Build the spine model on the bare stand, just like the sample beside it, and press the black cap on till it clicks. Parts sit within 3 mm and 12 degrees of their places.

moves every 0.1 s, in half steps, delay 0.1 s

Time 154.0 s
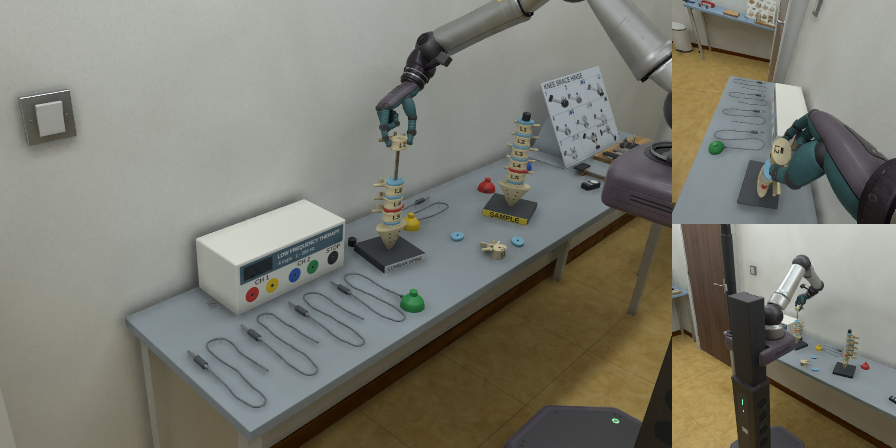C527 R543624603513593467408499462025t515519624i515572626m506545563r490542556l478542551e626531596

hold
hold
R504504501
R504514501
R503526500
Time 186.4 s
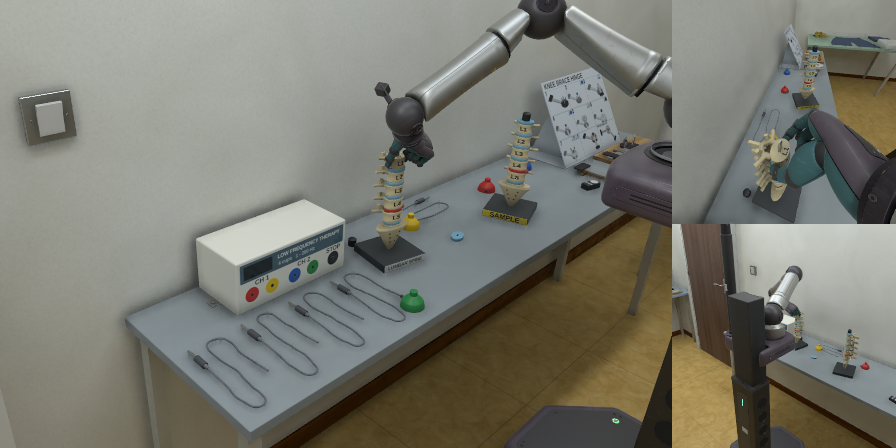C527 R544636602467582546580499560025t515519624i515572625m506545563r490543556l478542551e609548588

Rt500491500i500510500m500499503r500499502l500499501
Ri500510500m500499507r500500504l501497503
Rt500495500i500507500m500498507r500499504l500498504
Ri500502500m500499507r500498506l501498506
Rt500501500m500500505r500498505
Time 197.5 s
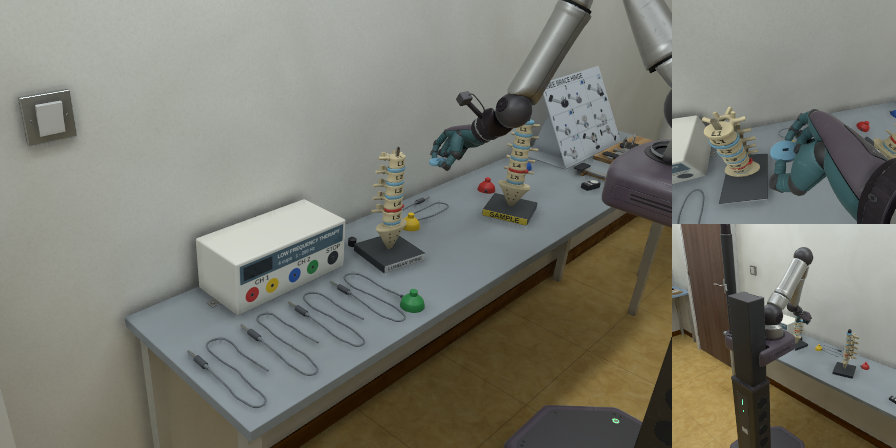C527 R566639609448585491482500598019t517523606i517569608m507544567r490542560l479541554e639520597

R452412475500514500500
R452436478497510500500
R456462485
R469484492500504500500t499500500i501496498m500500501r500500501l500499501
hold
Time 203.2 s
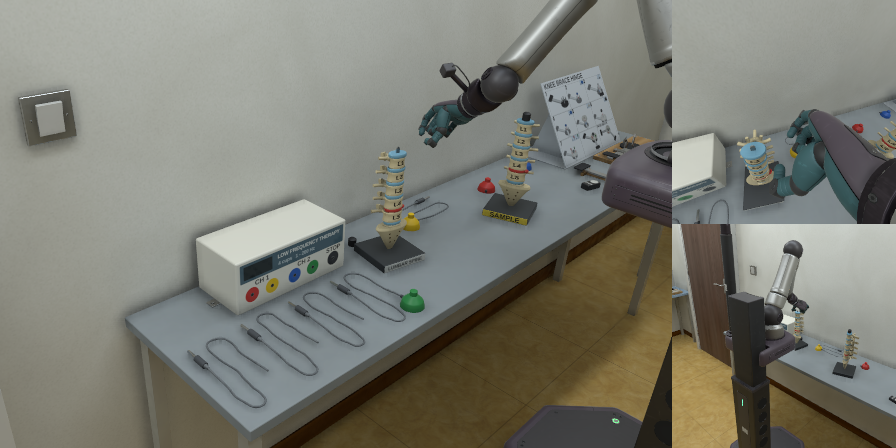C527 R558624605447585495489500599029t516517607i516577607m506544574r490540566l478539560e642511583

hold
R504498501
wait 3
Ri500500501
Rt500498504i499503506
Rt502491512i498512514
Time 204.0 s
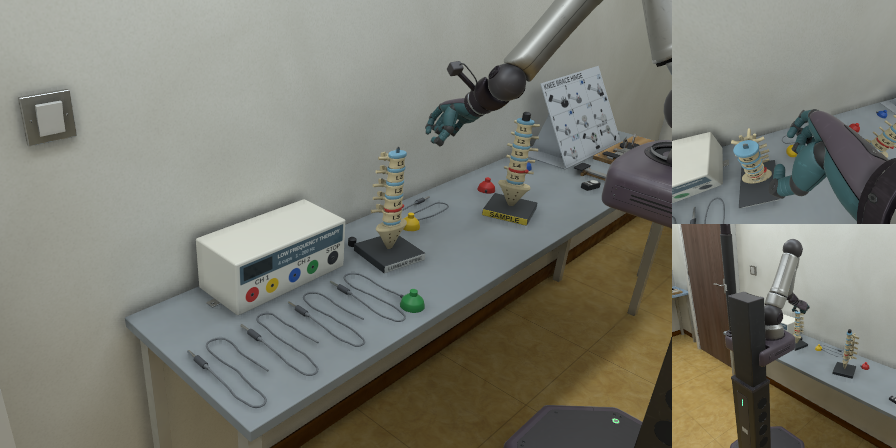C527 R561624605448585494489500599029t516517607i516577607m506544574r490540566l478539560e644510582

Rt501481516i499522515
Rt499476512i500523509
Rt498481505i501514503
Rt500489500i501506500
Rt499495499
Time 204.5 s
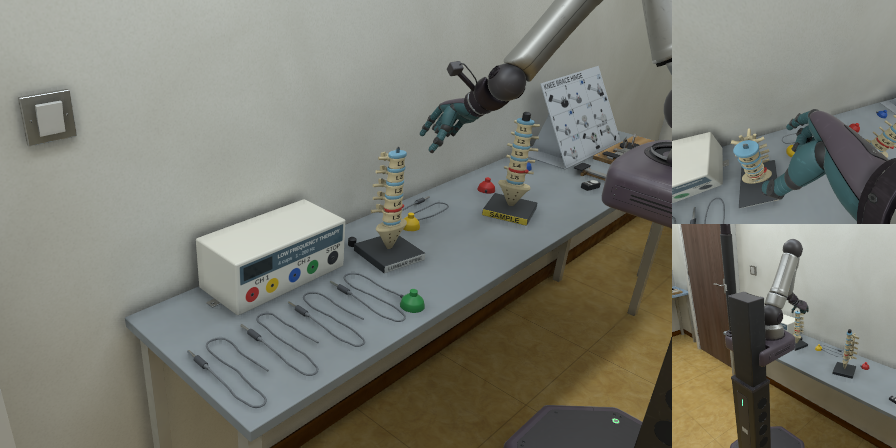C527 R561624605448585495489500599067t516492624i515604624m506544574r490540566l478539560e644510582

hold
Rt499501501i500499501
R507494507500500497500t500517502i500482502
R512484521499502492500i500482502
R522472541499504484500t500513500i500487500
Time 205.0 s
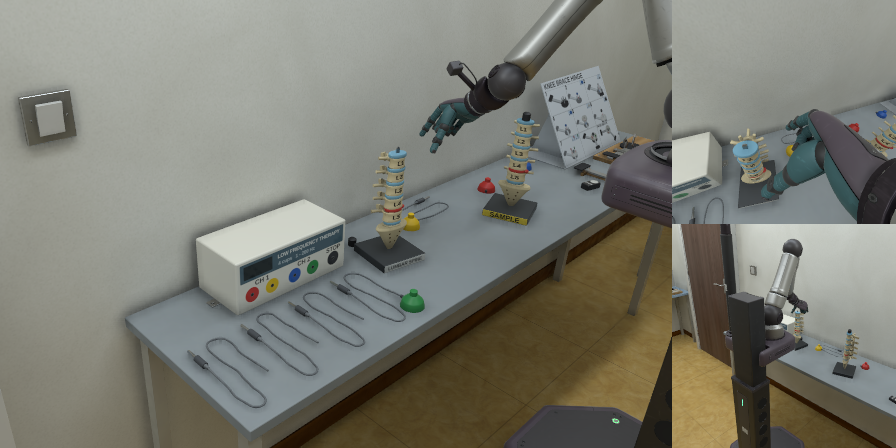C527 R561623606449586494489500599060t515495624i515595626m506544574r490540566l478539560e644510582

R531464560498504479500i500492499
R539460575497506473500t500500498i500489500
R546462590496508468500t500501498i500487500
R548466597494506464500t500510500i500488500
R550472601491506461500t500512500i500495500
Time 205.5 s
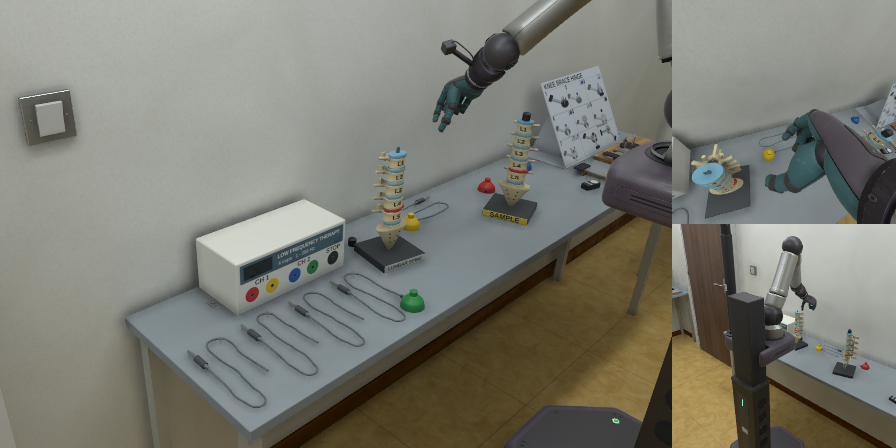C527 R569616622466594495495503600040t515505624i515576625m506544574r490540566l478539560e652506581

R553478600491506461500t500511500i500495500
R555484602491506461500t500510500
R554488603491506461500t500499500i500498500
R554492606491504461500t500504499i500493499m500500498r500500498l501501498
R549496600491504464500t500504500i499500500m499500500r500499500l501500500
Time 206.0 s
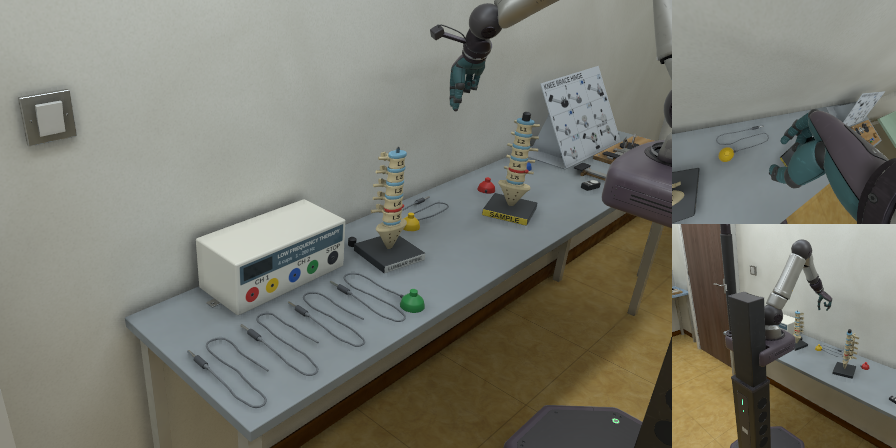C527 R581612645495599489502511599024t515518625i515571625m507544574r490540566l478539560e656509592

R546498590492504467500t500505499i500497499r500500499l501500500
R539500573494504474500t500507499i501496499m500500498r500500498l500500498
R530498557495502479500t500502500i500502500m500500501r500500501l500500501
R520498534497500488500r500500501l500500501
Rm500500502
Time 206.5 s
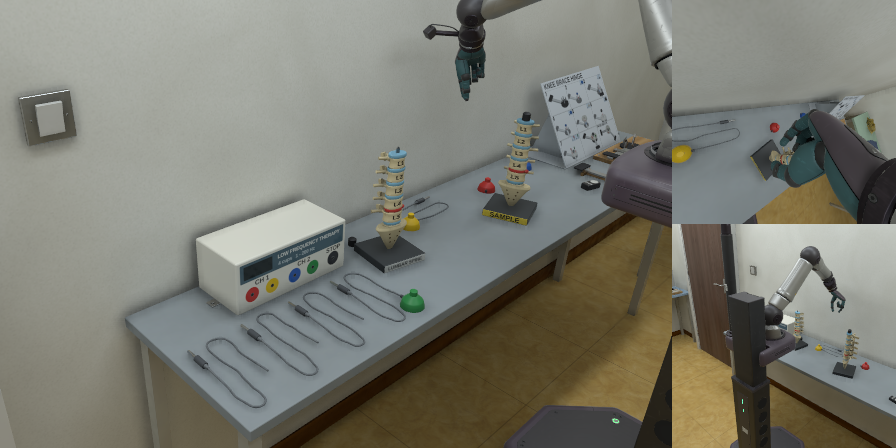C527 R591612663516597483508516598016t515524624i516567625m506544573r490540565l479539559e653517603

R503500502501500498500
hold
hold
hold
R503498500
B500501500
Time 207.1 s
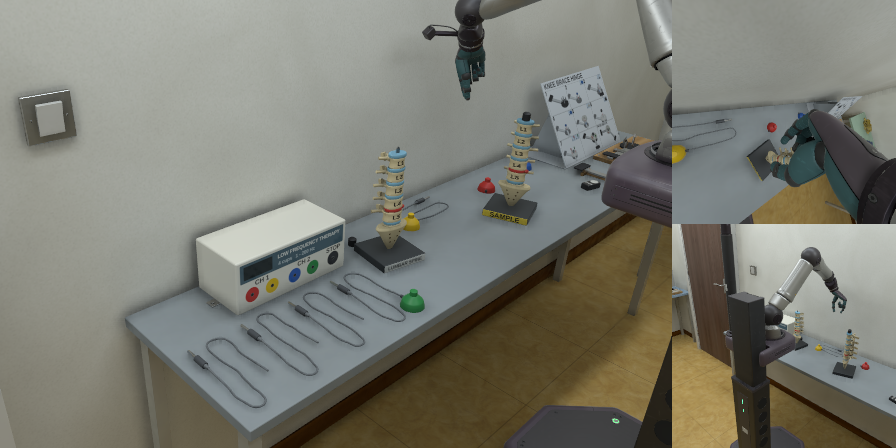C527 R591612664518597483508516598019t515523624i515570625m506544574r490540566l479539560e652518604

B500506500
B500514500
B500524500
B500534500
B500542500
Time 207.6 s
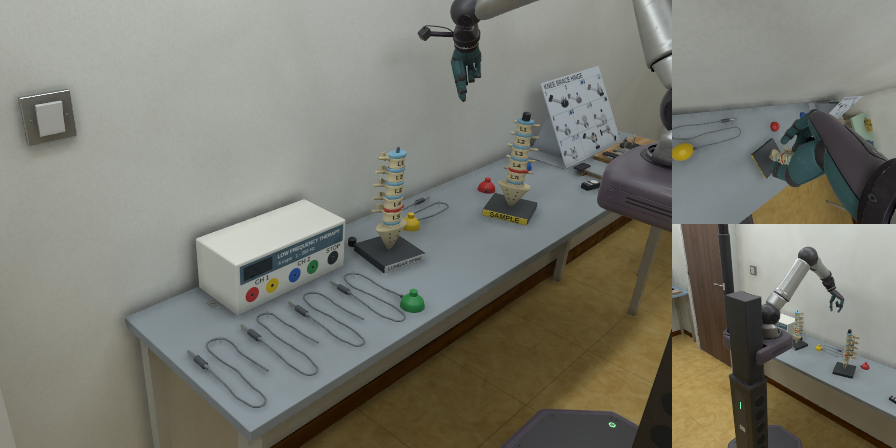C527 R587612659517597483508516598019t515523624i515570625m506544574r490540566l479539560e648518600

B501549500
B501555500
B500560500
B500564500
B500567499
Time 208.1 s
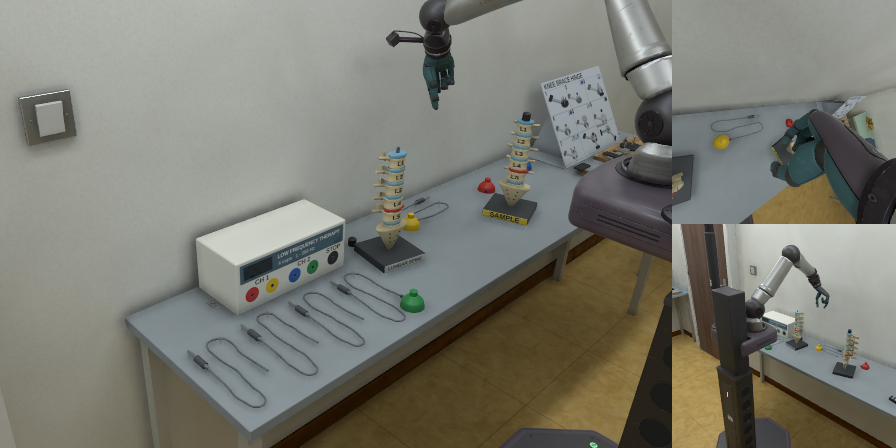C527 R565612638518597483508516598019t515523624i515570625m506544574r490540566l479539560e629518581

B500568499
B500568500
B501567500
B501564500
B500560500
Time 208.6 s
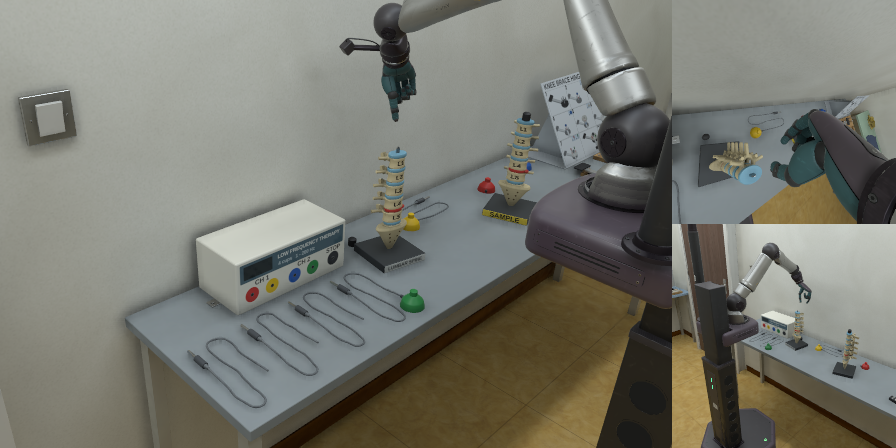C527 R541612614518597483508515598019t515523624i515570625m506544574r490540566l479539560e602518555

B500554500
B500548500
B500541500
B500533500
B500523500
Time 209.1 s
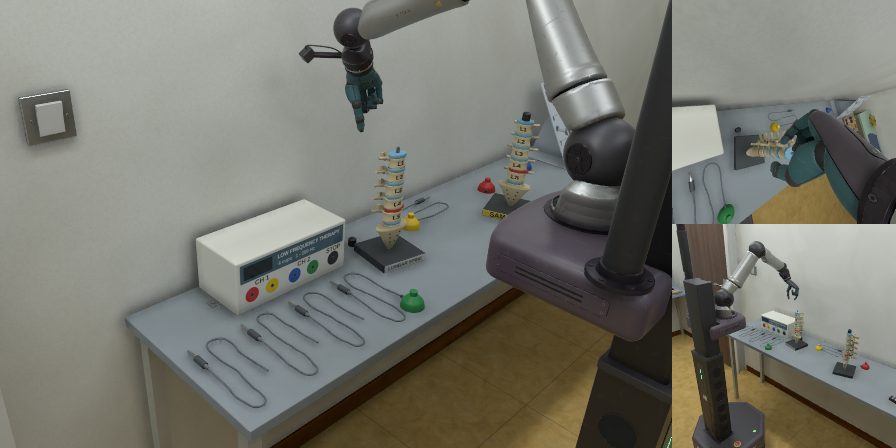C527 R519612593518597483508515598019t515523624i515570625m506544574r490540566l479539560e582518535

B500514500
hold
hold
R503500500 B500500500
R500512503
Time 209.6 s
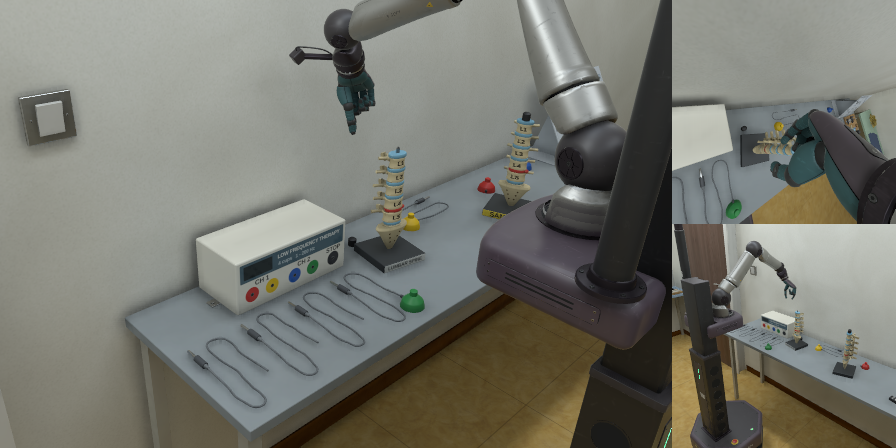C527 R516612590518597483508516598019t515523624i515570625m506544574r490540566l479539560e577518530

R498528503
R497548510
R498566516
R498580520
R497588525
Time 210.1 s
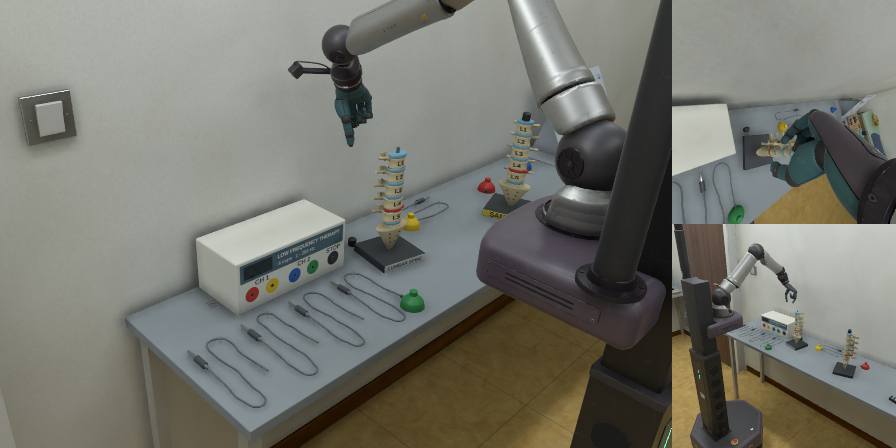C527 R515622592518597483508516598019t515523624i515570625m506544574r490540566l479539560e574522533

R497592525
R498594526
R500594527
R503594527e469562529
R504594528e470564528
